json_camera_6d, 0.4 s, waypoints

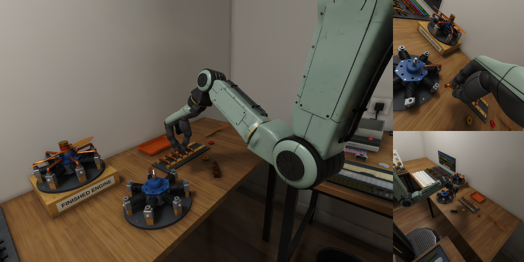R -60 55 747, 6 92 39, -89 -13 43, 3, tips 19 42 148, 32 63 150, 8 65 150, -13 51 68. Base. Camera 475, -5 -92 -38
{"arm": {"position": [-0.060, 0.055, 0.747], "rotation": [-0.449, 0.370, -0.813, -0.892, -0.128, 0.434], "gripper": 0.003, "thumb": [0.019, 0.042, 0.148], "index": [0.032, 0.063, 0.150], "middle": [0.008, 0.065, 0.150], "ring": [-0.013, 0.051, 0.068]}, "base": [0.000, 0.000, 0.000]}

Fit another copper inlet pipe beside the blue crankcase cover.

{"arm": {"position": [-0.076, 0.093, 0.660], "rotation": [0.269, 0.353, -0.896, -0.962, 0.149, -0.230], "gripper": 0.000, "thumb": [0.021, 0.061, 0.142], "index": [0.028, 0.053, 0.146], "middle": [0.007, 0.057, 0.145], "ring": [-0.013, 0.051, 0.068]}, "base": [0.000, 0.000, 0.000]}
